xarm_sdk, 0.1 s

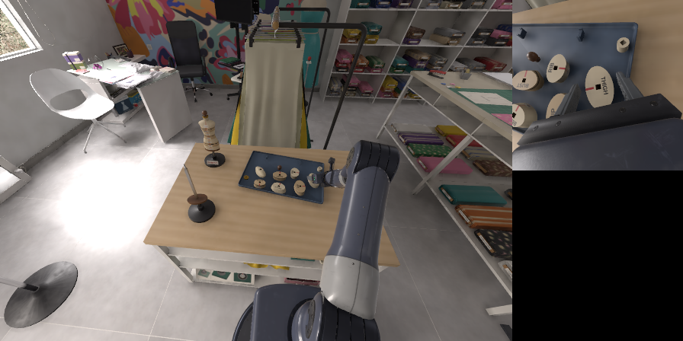R 719 -98 802, 68 19 -71, 26 -96 -1, 70. Base. Head 6 45. Camera 22 161 1534, 70 7 -71, 10 -100 0
arm.set_servo_cartesian([719.1, -97.9, 802.4, -179.5, -44.7, 14.9])
arm.set_gripper_position(538)
base.move(0.0, 0.0, 0.0)
head.move(5.6, 45.5)

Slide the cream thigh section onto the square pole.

arm.set_servo_cartesian([720.8, -96.7, 795.5, -179.5, -44.6, 13.9])
